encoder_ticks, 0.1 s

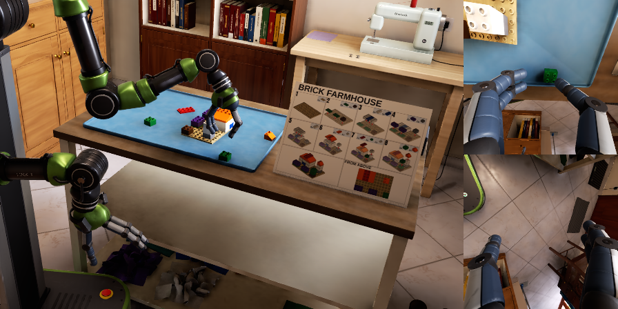R joints 1 -33 129 0 -105 0, 308 -227 1, 52 -2 -86, 86 -3 52, 126, tips 0 -75 146, 12 74 147, -12 74 147. L joints 15 5 112 23 -85 147, 524 295 94, -1 1 -100, 92 -39 -1, 44, tips 0 31 145, 12 -30 146, -12 -30 146. Torso joints 604. Base. Camera 586 -1149 817, -2 87 -49, 100 6 7
2064,1673,3516,2048,854,2053,126,0,-75,146,12,74,147,-12,74,147,2216,2107,3322,2306,1086,3719,44,0,31,145,12,-30,146,-12,-30,146,604,0,0,2048

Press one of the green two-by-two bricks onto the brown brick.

2064,1673,3516,2048,855,2053,126,0,-75,146,12,74,147,-12,74,147,2167,2099,3277,2285,1160,3748,43,0,31,145,12,-30,146,-12,-29,146,604,0,0,2048
